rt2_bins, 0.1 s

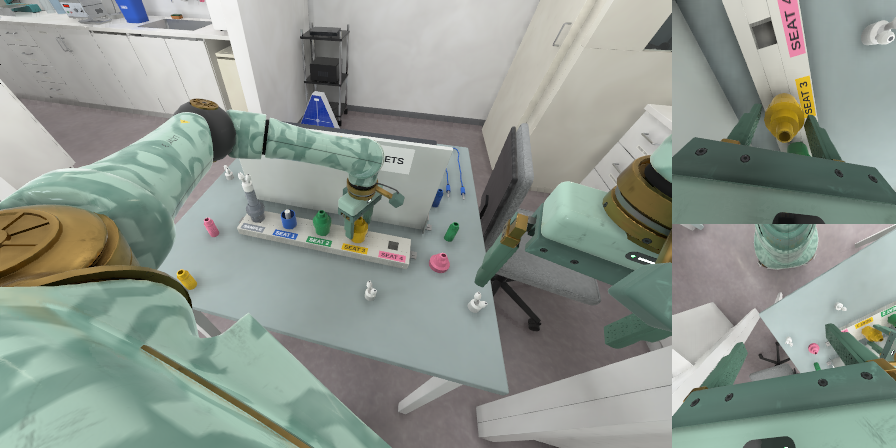R 344 -48 330, 0 0 -100, -12 99 0, 110. L 500 280 75, 0 -1 -100, -100 7 0, 61. Base. Head 39 48. Camera 119 49 577, 52 42 -74, 63 -78 0

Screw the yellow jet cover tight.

0 128 128 128 128 128 128 0 128 128 128 128 128 128 114 128 128 128 128 128
